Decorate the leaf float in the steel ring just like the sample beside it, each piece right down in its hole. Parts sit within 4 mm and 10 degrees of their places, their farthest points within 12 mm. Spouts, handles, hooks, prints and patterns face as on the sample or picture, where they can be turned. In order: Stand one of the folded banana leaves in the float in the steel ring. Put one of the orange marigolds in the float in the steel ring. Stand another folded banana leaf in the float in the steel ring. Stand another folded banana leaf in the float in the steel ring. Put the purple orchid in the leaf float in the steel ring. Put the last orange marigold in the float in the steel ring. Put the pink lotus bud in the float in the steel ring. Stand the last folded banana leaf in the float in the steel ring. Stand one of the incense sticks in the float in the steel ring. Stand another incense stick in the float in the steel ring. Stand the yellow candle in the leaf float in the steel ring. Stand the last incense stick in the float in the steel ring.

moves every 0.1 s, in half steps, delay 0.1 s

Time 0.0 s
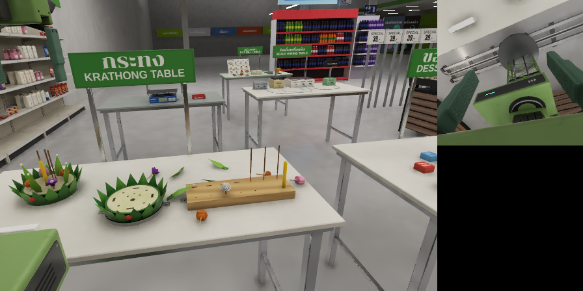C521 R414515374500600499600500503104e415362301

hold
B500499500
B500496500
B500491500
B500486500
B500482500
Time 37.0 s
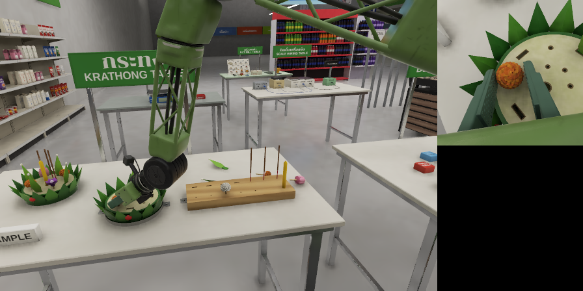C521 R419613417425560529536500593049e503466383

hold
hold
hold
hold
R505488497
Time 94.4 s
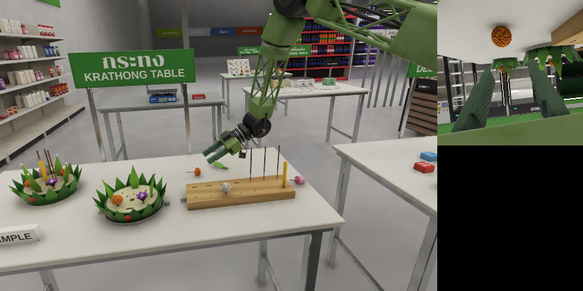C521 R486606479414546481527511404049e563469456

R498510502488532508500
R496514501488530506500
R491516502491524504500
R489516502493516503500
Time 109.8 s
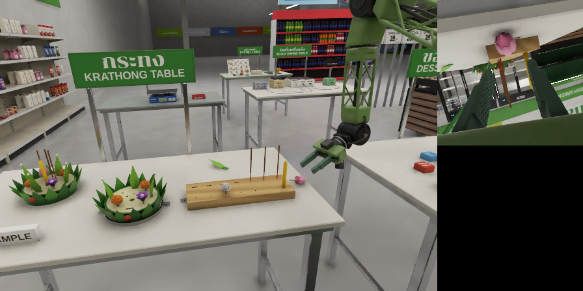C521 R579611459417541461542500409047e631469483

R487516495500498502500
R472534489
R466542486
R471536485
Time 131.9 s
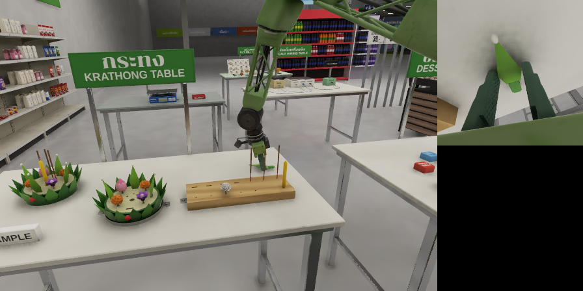C521 R548625492525596511502488599041e559458447

hold
hold
hold
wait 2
R498486498
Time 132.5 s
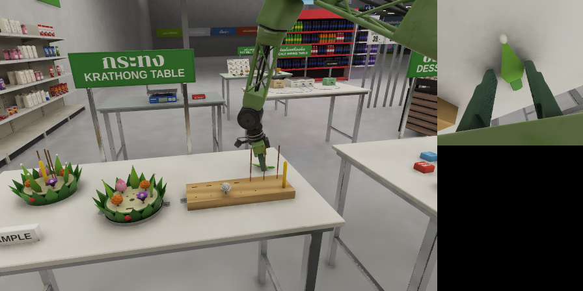C521 R548625492525596511502488599041e559458447

R495472497
R491456494499498494500
R487450493499498485497
R483454494497498475500
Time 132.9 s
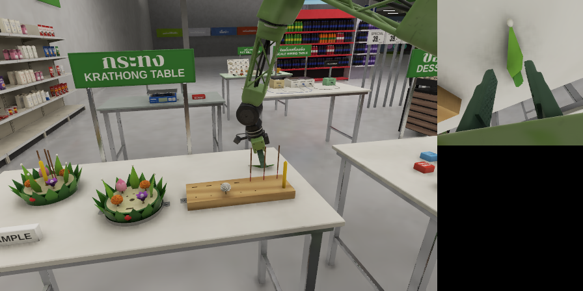C521 R546618491528595511501489599041e558452443

R482462496497498467500
R482472498498498465500
R484476498496496464500
R486482497496496464500
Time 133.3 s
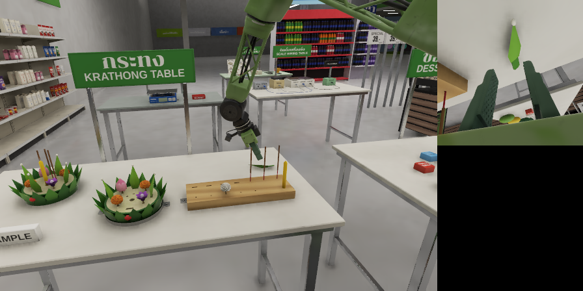C521 R543610490549586509497491600038e548457438

R488488499496496462500
R490490500498496463500
R492496500498498463500
R498504500498498465500
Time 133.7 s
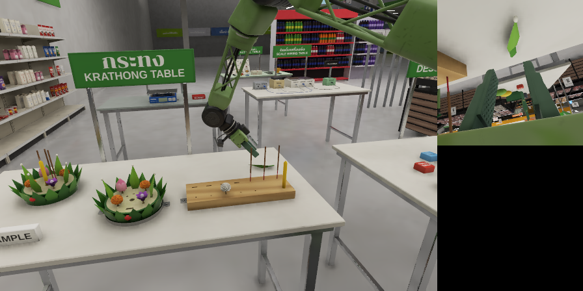C521 R540607489573568509492496600038e539469437

R502512500497496469500
R512520503497496477500
R516524504499498485500
R512516503500500492500
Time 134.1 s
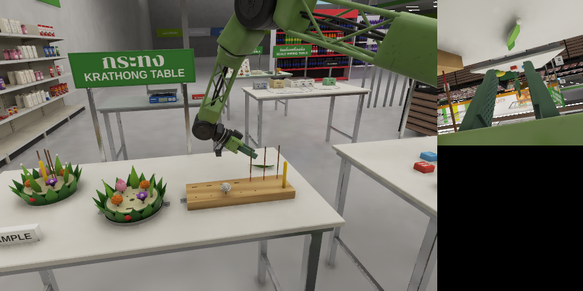C521 R542611490584554509489500599038e534480438

hold
R500500500
hold
R505504505
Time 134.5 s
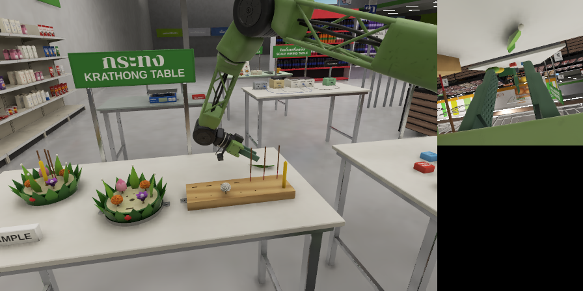C521 R542611490584553509490500599038e534482438

R529518527500498502500
R549532548
R539532537
R512524511
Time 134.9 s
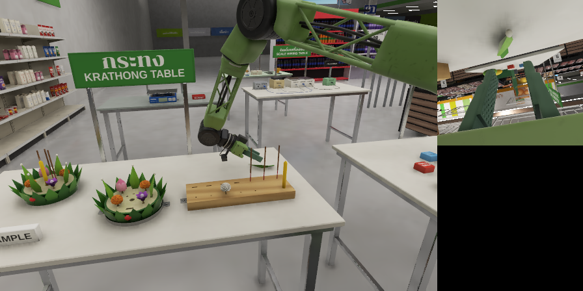C521 R549616497584554509489500599038e538485444

R499516494
R500514490
R502512490
R502512490
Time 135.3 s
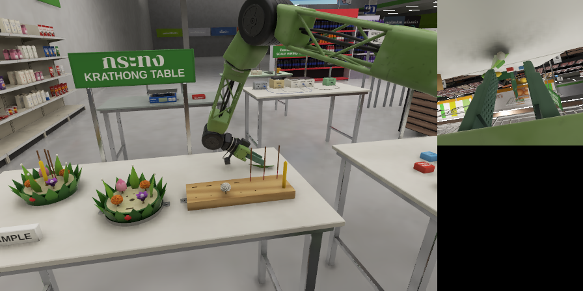C521 R549619496584553509489500599038e537488444

R502510492
R499508494
hold
hold
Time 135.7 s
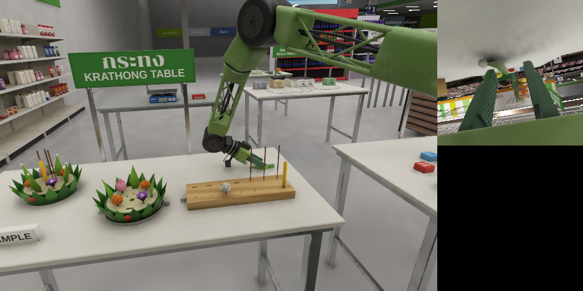C521 R550622494584553509489500599038e537488444

hold
hold
hold
R501500488500504500500
R503502476500506498500
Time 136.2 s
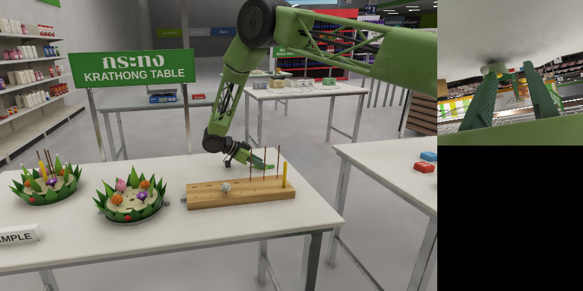C521 R550622494584554509489500599038e536488444

R502506482
R501508494500502500500
R500506500
hold
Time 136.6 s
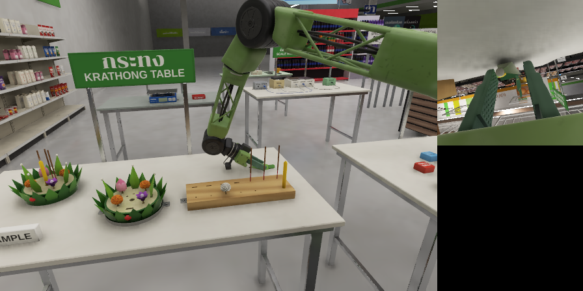C521 R550623491585553507492500600038e536489444

hold
hold
R502504500500500500491
R502506498500500500485
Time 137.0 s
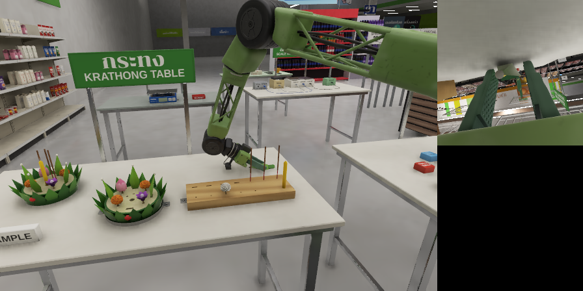C521 R550623491584553507492500600036e536489444

R502504498
R502504500
R502504502500500500491
hold
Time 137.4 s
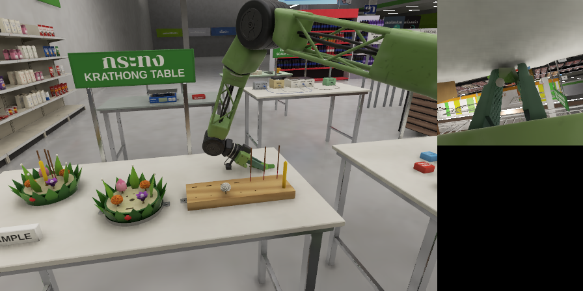C521 R550623491585553507492500600017e536490444

hold
R502504500
hold
R502500500
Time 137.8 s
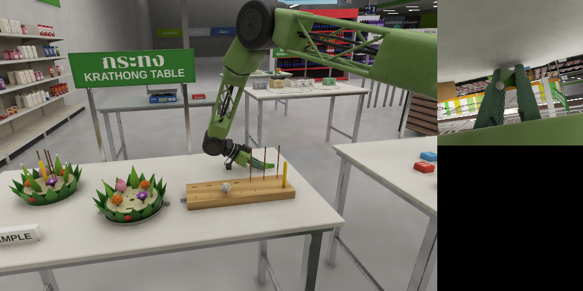C521 R550623491585553507492500600016e536490444

R502496500502500500493
hold
R500498502
hold
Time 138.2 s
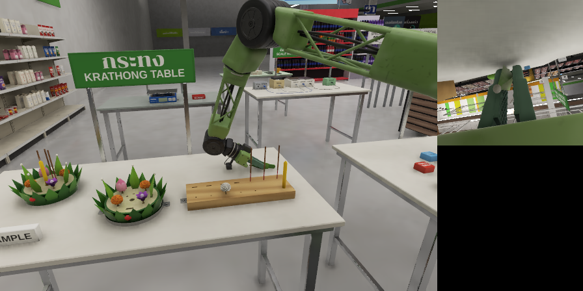C521 R551623491585553507492500600010e536489444

R500498500
R500488500
R500478500
R500466500
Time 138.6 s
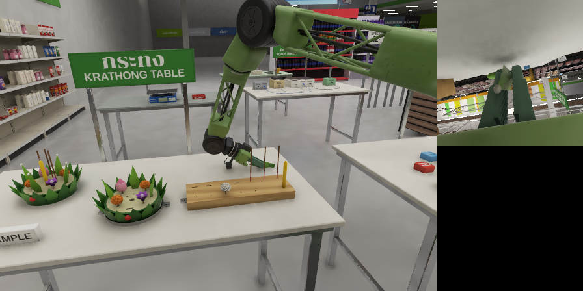C521 R551620491585553507492500600009e536487443

R500460500
R500472500
hold
hold
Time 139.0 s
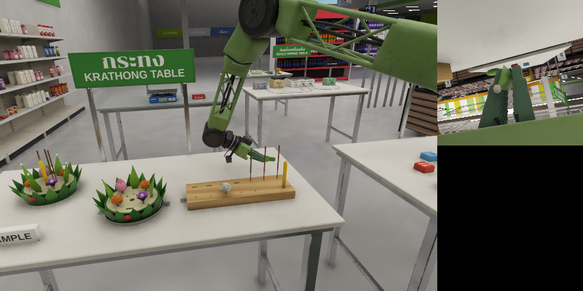C521 R551615491584553507492500600009e537482442

hold
hold
hold
R491478494502498502500
R478454487505496507500
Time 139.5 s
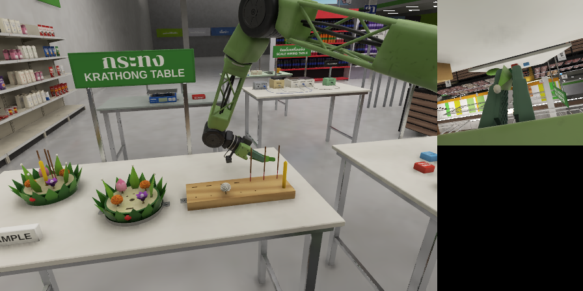C521 R550613491584553508492499600009e537480441

R457440474509492516500
R440442464512488521500
R430446456513486525500
R423452452512486527500
